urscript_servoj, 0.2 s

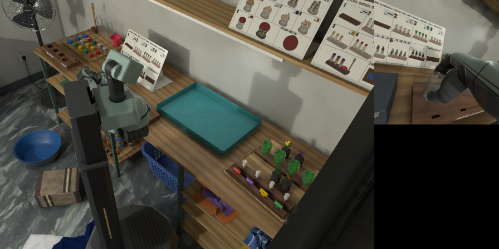R joints -102 50 65 -59 -102 89, 131 726 99, 31 31 -90, 95 -8 30, 55, tips 20 18 149, 31 93 150, 8 91 150, -13 52 67. Torso joints 464. Base. Camera -116 -1086 1400, 28 68 -68, 93 -36 3
servoj([-1.7784, 0.8793, 1.1419, -1.0370, -1.7882, 1.5594])
rq_move(133)
set_thumb([0.020, 0.018, 0.149])
set_index([0.031, 0.093, 0.150])
set_middle([0.008, 0.091, 0.150])
set_ring([-0.013, 0.052, 0.067])
set_torso([0.464])
set_base([0.000, 0.000, 0.0000])

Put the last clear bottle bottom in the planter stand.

rq_move(132)
set_index([0.030, 0.093, 0.150])
set_middle([0.008, 0.092, 0.150])
set_base([0.000, 0.000, -0.0002])
